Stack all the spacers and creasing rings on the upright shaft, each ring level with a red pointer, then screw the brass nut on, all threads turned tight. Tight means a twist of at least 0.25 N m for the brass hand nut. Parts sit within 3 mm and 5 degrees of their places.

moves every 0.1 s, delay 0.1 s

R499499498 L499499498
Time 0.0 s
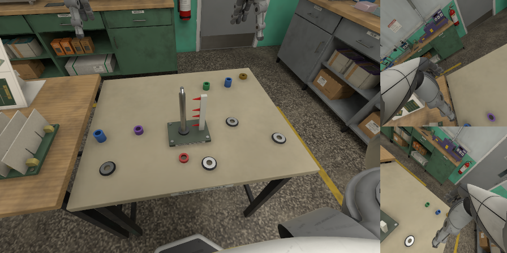C549 R540546376500600500472500596104t509490633i525612635m507613635r489613631e618536324 L435541369500600500528500404104t509510633i525388635m506387635r489387631e379524290 E484549

B500498500
B499493499
B499486498
B498478497
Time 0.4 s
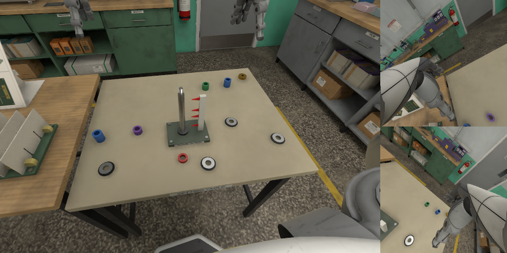C549 R540545376500600500472500596104t509490633i525612635m507613635r489613631e619536325 L435541369500600500528500404104t509510633i525388635m506387635r489387631e380524290 E484549

R503500500 L503499500 B497471496
B496464495
B496457495
B496452494
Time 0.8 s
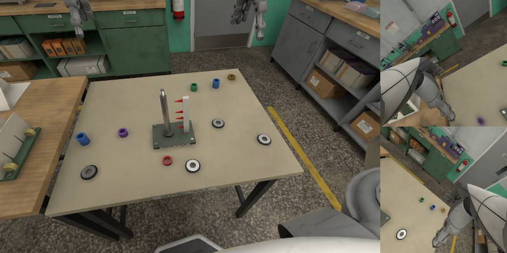C549 R540546376500600500472500596104t509490633i525612635m507613635r489613631e616536324 L435541369500600500528500404104t509510633i525388635m506387635r489387631e377524289 E484549

B495447493
B494442492
B493438492
B493435491
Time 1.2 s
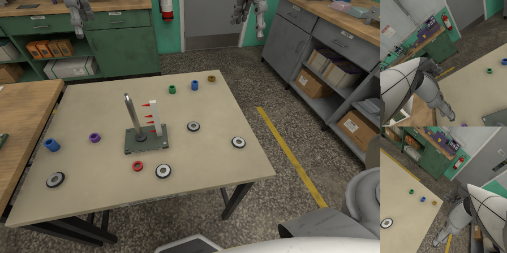C549 R540546376500600500472500596104t509490633i525612635m507613635r489613631e619536324 L435541369500600500528500404104t509510633i525388635m506387635r489387631e379524290 E484549

B493432491
B493430491
B493429491
B493428490
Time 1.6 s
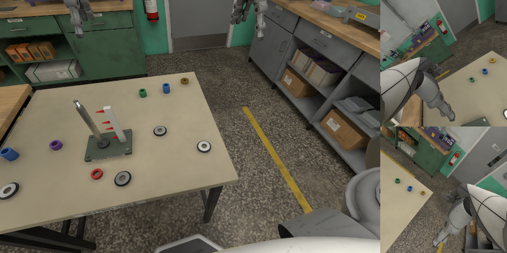C549 R539546376500600500472500596104t509490633i525612635m507613635r489613631e614536324 L435541369500600500528500404104t509510633i525388635m506387635r489387631e375524288 E484549

B493429491
B493430491
L499499498 B493432491
B494435491
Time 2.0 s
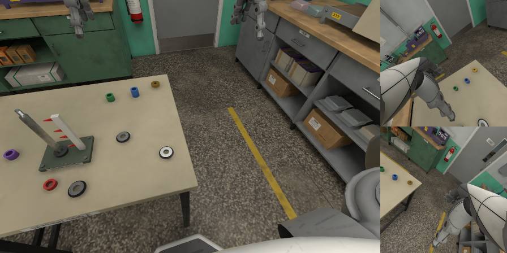C549 R539546376500600500472500596104t509490633i525612635m507613635r489613631e618536324 L435541369500600500528500404104t509510633i525388635m506387635r489387631e378524289 E484549

B494439492
B494443492
B495447493
B496453494
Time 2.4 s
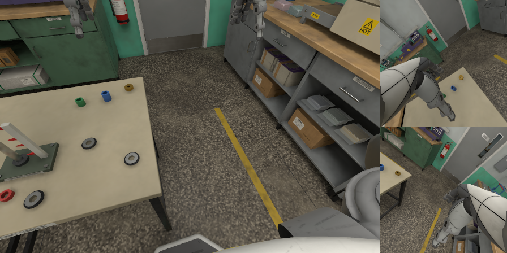C549 R539546376500600500472500596104t509490633i525612635m507613635r489613631e615536324 L435541369500600500528500404104t509510633i525388635m506387635r489387631e375524288 E484549

B496459495
B496465495
B497472496
B498479497
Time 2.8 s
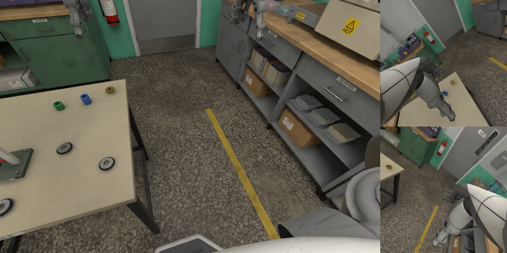C549 R539546376500600500472500596104t509490633i525612635m507613635r489613631e616536324 L434541369500600500528500404104t509510633i525388635m506387635r489387631e376524289 E484549

B499486498
hold
hold
R498498498
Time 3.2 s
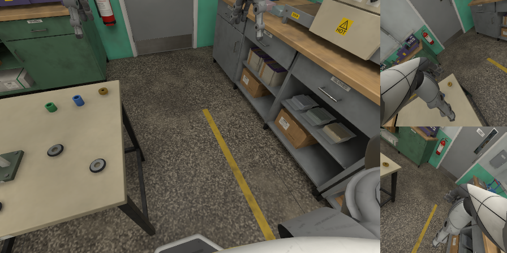C549 R539546376500600500472500596104t509490633i525612635m507613635r489613631e617536325 L434541369500600500528500404104t509510633i525388635m506387635r489387631e378524289 E484549

hold
hold
hold
hold
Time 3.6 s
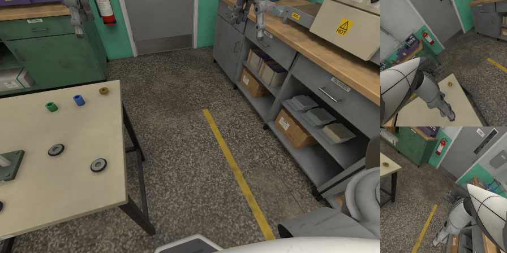C549 R540546376500600500472500596104t509490633i525612635m507613635r489613631e618536324 L435541369500600500528500404104t509510633i525388635m506387635r489387631e379524290 E484549

hold
hold
Le504514508
Le507530515
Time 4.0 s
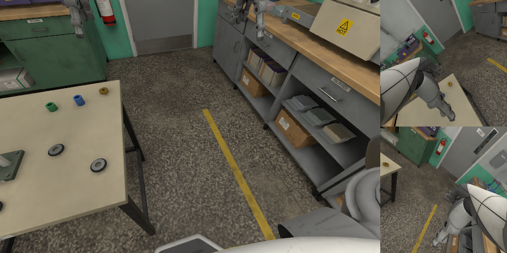C549 R540546376500600500472500596104t509490633i525612635m507613635r489613631e618536325 L435541369500600500528500404104t509510633i525388635m506387635r489387631e379526291 E484549

Le512536519
Le516538520
Le519538520
Le519531517
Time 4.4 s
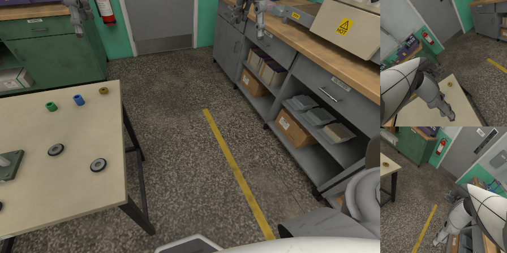C549 R540545376500600500472500596104t509490633i525612635m507613635r489613631e618535324 L435541369500600500528500404104t509510633i525388635m506387635r489387631e383537296 E484549

hold
hold
hold
E501500
E514496
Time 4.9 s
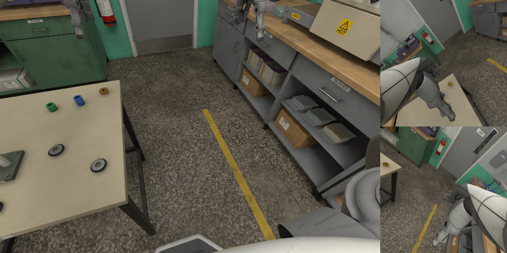C549 R539546376500600500472500596104t509490633i525612635m507613635r489613631e618536324 L435541369500600500528500404104t509510633i525388635m506387635r489387631e387545300 E484549

E539489
E572480
E604472
E630465
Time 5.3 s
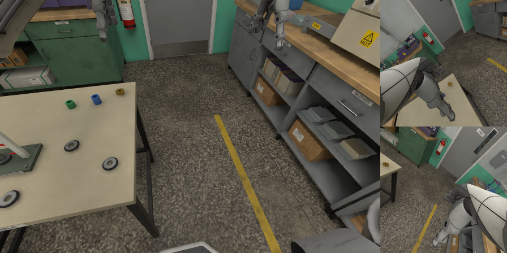C546 R566547366500600500490500600104t509490633i525612635m507613635r489613631e634537300 L462542378500600500510500400104t509510633i525388635m506387635r489387631e402546320 E494546

E644461
E645460
E634464
E611470
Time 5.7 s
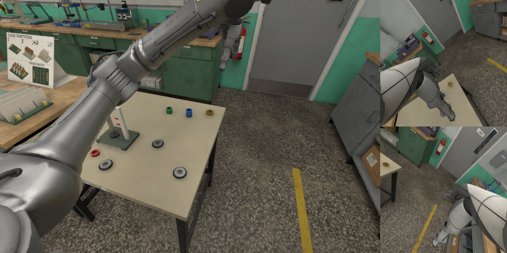C537 R632551303500600500549500587104t509490633i525612635m507613635r489613631e651540211 L554546373500600500451500413104t509510633i525388635m506387635r489387631e471550358 E529537

E579479
hold
hold
hold
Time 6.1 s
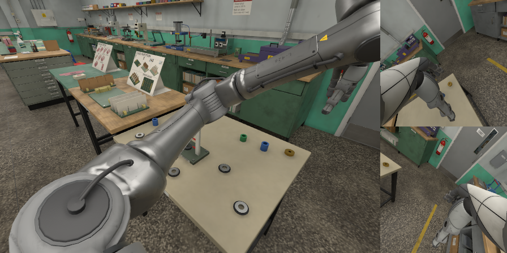C532 R650553257500600500574500567104t509490633i525612635m507613635r489613631e638542163 L597548348500600500426500433104t509510633i525388635m506387635r489387631e515552360 E548532

hold
hold
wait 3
Li498500500m499513500r500505501
Li495500500m498542489r499529498
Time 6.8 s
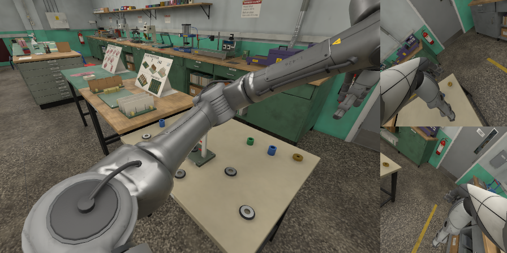C532 R650553253500600500575500566104t509490633i525612635m507613635r489613631e637543160 L600548346500600500425500434104t509510633i525388635m506388635r489387631e518552360 E549532

Li493500500m499560463r499563474
Li494500500m501549448r501562447
Li496500500m502524458r504535447
Lm501505479r503509468
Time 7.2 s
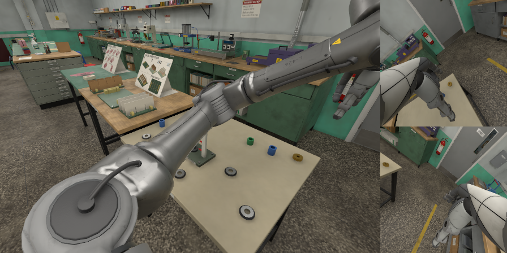C532 R650553253500600500575500566104t509490633i525612635m507613635r489613631e637543160 L600548346500600500425500434076t509510633i518388635m505448601r487448607e518552360 E549532

Lr500502490
Lm500500498r500501495
L495500501500501500500t501495501i500503501
L487501505499503499500t501492501i500506501e485500508
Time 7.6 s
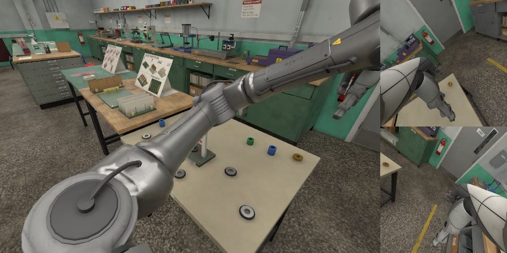C532 R650553253500600500575500566104t509490633i525612635m507613635r489613631e637543160 L600548346500600500425500434073t509510633i516390635m506453581r490458574e518552360 E549532

L477502510498505498500t502490500i500509500e466496517
L466504514498506498500t502490500i500510500e450491522
L457505518498506498500t502490499i500509499e435486523
L451507520497507498500t502490496i500510496e429486519
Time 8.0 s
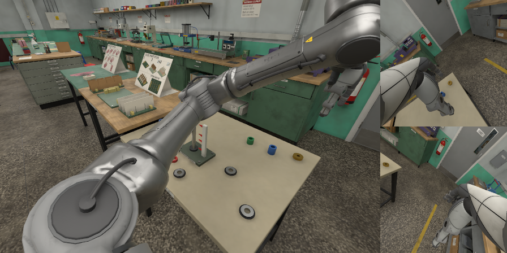C532 R650552254500600500575500566104t509490633i525612635m507613635r489613631e637542160 L592549349501600499421500439057t510499634i516400636m507453580r489457572e504550366 E549532

L449508521497507499500t503490493i500510493e433497513
L449507521497506499500t503490490i500510490
L449508522497506499500t502490492i500510492
L448507522497506499500t501496499i500502500r500500499
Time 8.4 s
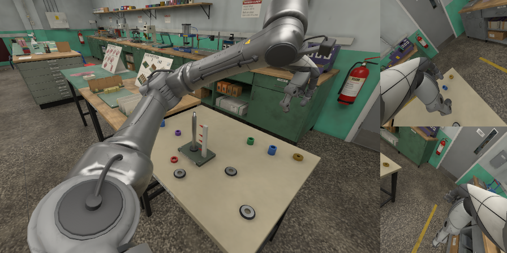C532 R650552253500600500575500566104t509490633i525612635m507613635r489613631e637542160 L572553358503600496415501447036t513486627i517413629m507453580r489457572e475548372 E549532

L448507521497506499500t499503502i499499499e440508495
L448507521497506499500t500501499i500501498e443508491
L449508521497507500500e442503487
L449508522498507500500t501496497i501504499e443498483
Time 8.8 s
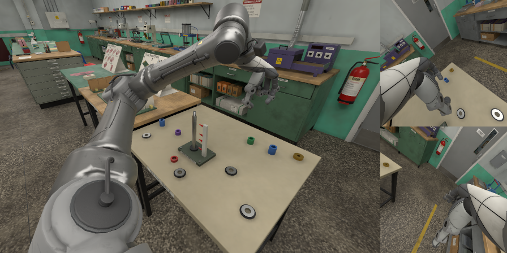C532 R651551254500600500575500566104t509490633i525612635m507613635r489613631e637542161 L550555367505600492411501455033t514484625i516417625m507453580r489457571e449550370 E549532

L448508522498506500500t501496499i500502500
L449508521497506500500t500497500i501504499
L450507521497506500500t500501500i500500499e456488475
L450507520498506500500t500499500i500499500e465501479
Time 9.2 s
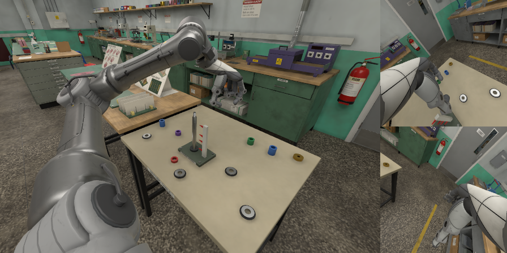C532 R651552254500600500575500566104t509490633i525612635m507613635r489613631e637543160 L529560376505599488407500464026t515479622i517421623m507453580r489457571e424548361 E549532

L450508520498506500500t500498500i500503500m500500499e475519486
L450509521497506500500t500492499i501509498m500500497r500500497e485532493
L450511521497506501500t500500499i500500501m500500501r500500501
L452517519498506501500t500501500i499496501m500500501r500500501
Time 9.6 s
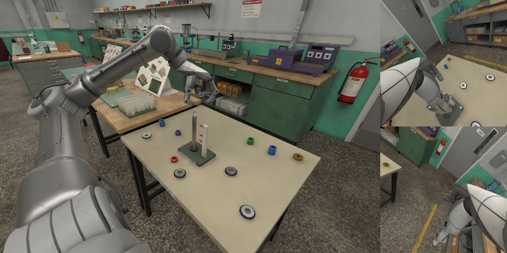C532 R651552254500600500575500566104t509490633i525612635m507613635r489613631e637543161 L508563386506599484404501472022t515477622i517424623m507453579r489457570e411555354 E549532

L457526516498506501500e489525491
L466536513497506501500e489521490
L476544510497507501500i500499500
L485551506498507501500
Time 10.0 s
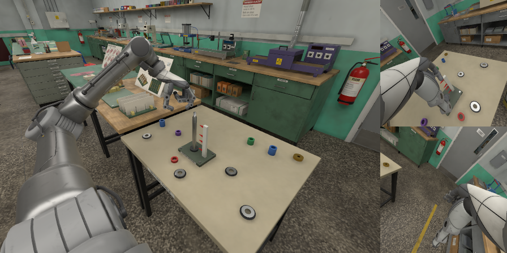C532 R651552254500600500575500566104t509490633i525612635m507613635r489613631e638543161 L490574393505598480402502481025t515478622i517421624m507453580r489457571e406568350 E549532

L491554503498506501500
L494554502498506501500
L495552501498506501500
L495553501498506501500
